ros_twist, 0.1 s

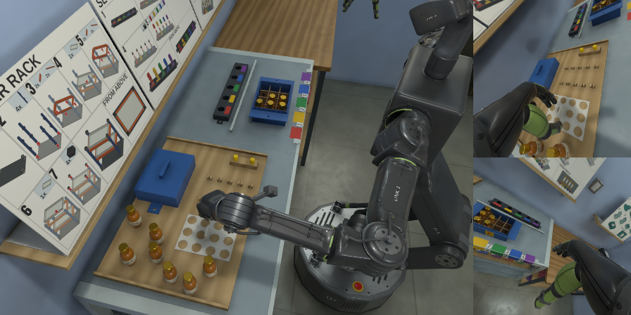R 313 -372 1168, 0 0 -100, 100 0 0, 96, tips 15 -12 123, 21 106 124, 4 106 125, -13 107 122, -28 104 102. L 381 549 977, 0 -1 -100, -87 50 -1, 37, tips 15 -21 124, 24 -72 125, 6 -73 126, -10 -40 66, -21 -39 60. Base. Camera 112 956 1778, 32 -58 -75, -88 -48 0

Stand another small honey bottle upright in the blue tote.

right_twist: {linear: {x: 0.000, y: 0.000, z: 0.000}, angular: {x: 0.00, y: 0.00, z: 0.00}}
right_gripper: {position: 0.096}
right_thumb: {thumb_x: 0.000, thumb_y: 0.000, thumb_z: 0.000}
right_index: {index_x: 0.000, index_y: 0.000, index_z: 0.000}
right_middle: {middle_x: 0.000, middle_y: 0.000, middle_z: 0.000}
right_ring: {ring_x: 0.000, ring_y: 0.000, ring_z: 0.000}
right_little: {little_x: 0.000, little_y: 0.000, little_z: 0.000}
left_twist: {linear: {x: -0.039, y: 0.228, z: -0.011}, angular: {x: 0.00, y: 0.00, z: 0.00}}
left_gripper: {position: 0.037}
left_thumb: {thumb_x: 0.000, thumb_y: 0.000, thumb_z: 0.000}
left_index: {index_x: 0.000, index_y: 0.000, index_z: 0.000}
left_middle: {middle_x: 0.000, middle_y: 0.000, middle_z: 0.000}
left_ring: {ring_x: 0.000, ring_y: 0.000, ring_z: 0.000}
left_little: {little_x: 0.000, little_y: 0.000, little_z: 0.000}
cmd_vel: {linear: {x: 0.000, y: 0.000}, angular: {z: 0.00}}
